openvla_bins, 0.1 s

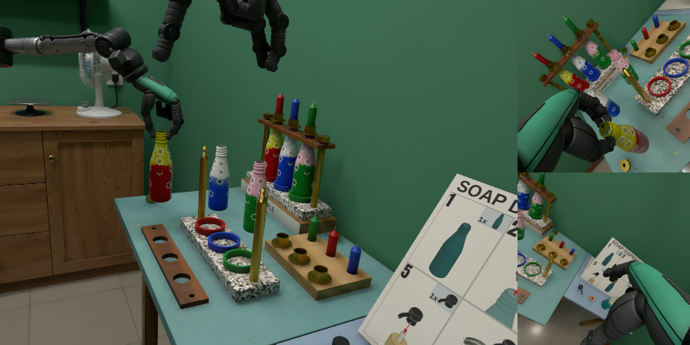R -42 -125 422, -10 94 31, 89 -6 45, 96, tips 15 -12 123, 24 105 124, 6 106 125, -10 40 66, -21 39 59. L -230 -94 945, -9 94 32, -98 -2 -22, 20, tips 15 -29 124, 24 -64 125, 6 -64 125, -10 -40 60, -21 -40 55. Base. Camera 435, 9 -95 -31

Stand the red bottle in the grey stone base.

128 128 128 128 128 128 255 128 128 128 128 128 128 128 128 128 128 128 128 128 128 128 127 122 111 128 128 128 14 129 127 128 128 128 128 128 128 128 128 127 127 128 127 127 128 128 128
